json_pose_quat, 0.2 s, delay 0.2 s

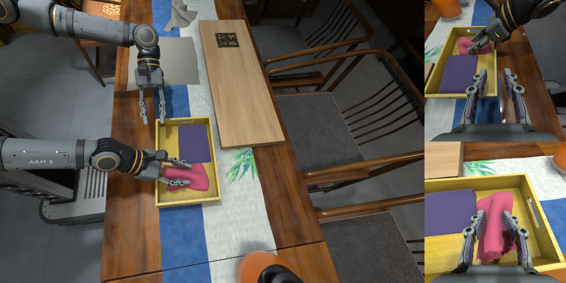R 541 -196 31, 77 -13 -62, -17 -99 0, 44. L 466 -23 98, -3 -82 -57, -100 3 0, 36. Camera 556 -377 637, 13 42 -90, 99 -15 8
{"right": {"position": [0.541, -0.196, 0.031], "rotation": [0.037, 0.897, -0.077, 0.434], "gripper": 0.044}, "left": {"position": [0.466, -0.023, 0.098], "rotation": [0.332, 0.617, -0.638, 0.320], "gripper": 0.036}}

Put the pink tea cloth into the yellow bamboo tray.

{"right": {"position": [0.541, -0.197, 0.027], "rotation": [0.037, 0.899, -0.077, 0.429], "gripper": 0.055}, "left": {"rotation": [0.332, 0.617, -0.638, 0.319]}}
